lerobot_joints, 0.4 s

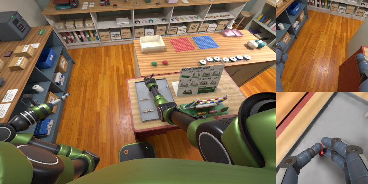R joints -3 26 46 0 -23 130, 722 -257 55, 33 -47 -82, -78 -62 4, 0, tips 0 -8 145, 12 7 146, -12 6 147. L joints 56 -1 146 76 -112 76, 420 400 458, 81 14 -58, 17 -98 0, 126, tips 0 75 145, 12 -74 147, -12 -74 147. Torso joints 823. Base. Camera 101 -10 953, 51 -8 -86, -16 -99 0
{"right_j1.pos": -2.8, "right_j2.pos": 26.0, "right_j3.pos": 45.8, "right_j4.pos": 0.3, "right_j5.pos": -22.7, "right_j6.pos": 130.5, "right_grip.pos": 0, "right_thumb_x.pos": 0.0, "right_thumb_y.pos": -7.5, "right_thumb_z.pos": 144.9, "right_index_x.pos": 11.5, "right_index_y.pos": 7.5, "right_index_z.pos": 146.4, "right_middle_x.pos": -11.5, "right_middle_y.pos": 6.2, "right_middle_z.pos": 146.6, "left_j1.pos": 56.3, "left_j2.pos": -1.0, "left_j3.pos": 145.6, "left_j4.pos": 75.7, "left_j5.pos": -112.1, "left_j6.pos": 75.7, "left_grip.pos": 100, "left_thumb_x.pos": 0.0, "left_thumb_y.pos": 75.2, "left_thumb_z.pos": 145.4, "left_index_x.pos": 11.5, "left_index_y.pos": -74.1, "left_index_z.pos": 146.5, "left_middle_x.pos": -11.5, "left_middle_y.pos": -74.1, "left_middle_z.pos": 146.5, "t1.pos": 823.3, "forward.pos": 0.0, "left.pos": 0.0, "turn_left.pos": 0.0}

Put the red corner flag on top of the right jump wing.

{"right_j1.pos": -2.8, "right_j2.pos": 23.3, "right_j3.pos": 55.5, "right_j4.pos": 0.2, "right_j5.pos": -29.7, "right_j6.pos": 130.6, "right_grip.pos": 0, "right_thumb_x.pos": 0.0, "right_thumb_y.pos": 1.0, "right_thumb_z.pos": 140.8, "right_index_x.pos": 11.5, "right_index_y.pos": -0.7, "right_index_z.pos": 142.7, "right_middle_x.pos": -11.5, "right_middle_y.pos": -2.8, "right_middle_z.pos": 142.6, "left_j1.pos": 56.3, "left_j2.pos": -1.0, "left_j3.pos": 145.6, "left_j4.pos": 75.7, "left_j5.pos": -112.1, "left_j6.pos": 75.7, "left_grip.pos": 100, "left_thumb_x.pos": 0.0, "left_thumb_y.pos": 75.2, "left_thumb_z.pos": 145.4, "left_index_x.pos": 11.5, "left_index_y.pos": -74.1, "left_index_z.pos": 146.5, "left_middle_x.pos": -11.5, "left_middle_y.pos": -74.1, "left_middle_z.pos": 146.5, "t1.pos": 823.3, "forward.pos": 0.1, "left.pos": 0.2, "turn_left.pos": 0.0}
